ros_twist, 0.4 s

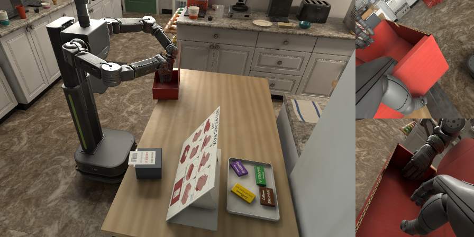R 530 -27 971, 0 0 -100, 12 99 0, 37, tips 13 14 105, 17 64 105, 3 64 105, -11 64 103, -23 65 92. L 500 138 893, -9 2 -100, 1 100 2, 15, tips 14 -23 104, 15 -51 103, 4 -51 102, -11 -53 100, -25 -56 92. Base. Camera 847 -1320 1757, -13 76 -63, 98 19 3

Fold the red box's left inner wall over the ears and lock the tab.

right_twist: {linear: {x: -0.010, y: -0.070, z: 0.033}, angular: {x: -0.01, y: 0.01, z: 0.16}}
right_gripper: {position: 0.031}
right_thumb: {thumb_x: 0.000, thumb_y: 0.010, thumb_z: -0.001}
right_index: {index_x: 0.000, index_y: -0.004, index_z: 0.000}
right_middle: {middle_x: 0.000, middle_y: -0.006, middle_z: 0.000}
right_ring: {ring_x: 0.000, ring_y: -0.004, ring_z: 0.000}
right_little: {little_x: 0.000, little_y: 0.000, little_z: 0.000}
left_twist: {linear: {x: 0.000, y: -0.025, z: -0.012}, angular: {x: -0.33, y: 0.01, z: 0.03}}
left_gripper: {position: 0.044}
left_thumb: {thumb_x: -0.002, thumb_y: 0.001, thumb_z: -0.001}
left_index: {index_x: 0.013, index_y: -0.025, index_z: 0.001}
left_middle: {middle_x: -0.003, middle_y: -0.024, middle_z: 0.001}
left_ring: {ring_x: 0.000, ring_y: -0.026, ring_z: 0.004}
left_little: {little_x: 0.002, little_y: -0.003, little_z: -0.002}
cmd_vel: {linear: {x: 0.000, y: 0.000}, angular: {z: 0.000}}
